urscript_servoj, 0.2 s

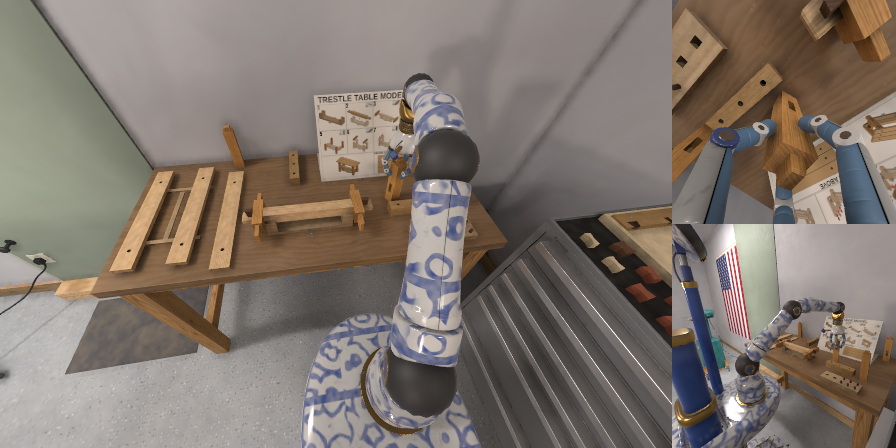R joints 16 42 2 58 -2 79 -34, 619 -153 131, 0 0 -100, 94 34 0, 32, tips 0 -19 147, 23 14 149, -24 13 148. Torso joints 474. Base. Camera 16 140 643, 63 -9 -77, -14 -99 0
servoj([0.2880, 0.7408, 0.0426, 1.0196, -0.0327, 1.3795, -0.5940])
rq_move(197)
set_thumb([0.000, -0.019, 0.147])
set_index([0.023, 0.014, 0.149])
set_middle([-0.024, 0.013, 0.148])
set_torso([0.474])
set_base([0.000, 0.000, 0.0000])

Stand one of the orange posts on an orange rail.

servoj([0.2796, 0.7336, 0.0413, 0.9352, -0.0315, 1.4706, -0.5807])
rq_move(223)
set_thumb([0.000, -0.011, 0.144])
set_index([0.006, 0.009, 0.143])
set_middle([-0.008, 0.008, 0.143])
set_base([0.000, 0.000, -0.0001])
